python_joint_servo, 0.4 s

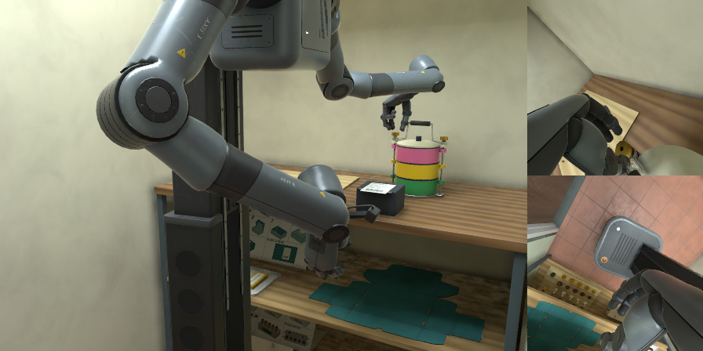R joints -14 45 -51 106 -128 43 -45, 190 -6 886, 14 92 -36, -29 -31 -91, 35, tips 17 21 124, 26 72 125, 6 73 124, -15 73 121. L joints -5 46 31 71 5 -105 105, 223 769 1071, 0 0 -100, 84 -54 0, 30, tips 17 -23 124, 26 -70 125, 6 -70 125, -13 -40 67. Torso joints 882. Base. Camera 356 -883 1244, -35 91 -21, 93 36 -1
right.servo_j([-0.251, 0.790, -0.894, 1.857, -2.227, 0.742, -0.779])
right.gripper.move(0.035)
right.move_thumb(0.017, 0.021, 0.124)
right.move_index(0.026, 0.072, 0.125)
right.move_middle(0.006, 0.073, 0.124)
right.move_ring(-0.015, 0.073, 0.121)
left.servo_j([-0.091, 0.795, 0.546, 1.246, 0.093, -1.836, 1.826])
left.gripper.move(0.030)
left.move_thumb(0.017, -0.023, 0.124)
left.move_index(0.026, -0.070, 0.125)
left.move_middle(0.006, -0.070, 0.125)
left.move_ring(-0.013, -0.040, 0.067)
torso.move(0.882)
base.move(0.000, 0.000, 0.000)

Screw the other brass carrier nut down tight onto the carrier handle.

left.servo_j([-0.097, 0.773, 0.529, 1.224, 0.085, -1.786, 1.832])
left.gripper.move(0.028)
left.move_thumb(0.017, -0.025, 0.124)
left.move_index(0.025, -0.069, 0.125)
left.move_middle(0.006, -0.069, 0.125)
left.move_ring(-0.013, -0.040, 0.066)
